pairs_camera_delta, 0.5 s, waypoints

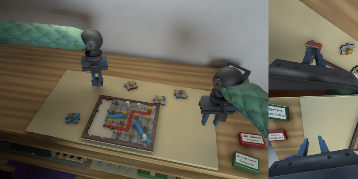R 284 122 789, -1 71 70, -100 -1 -1, 34. L -171 -47 975, -1 71 70, 100 -5 7, 15. Camera 733, 2 -71 -70

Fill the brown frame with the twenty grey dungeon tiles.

R: position x=+0 y=+1 z=+0 | L: position x=+33 y=+82 z=-97 rotation rx=+0.4 ry=-26.1 rz=-25.5 grip=-15
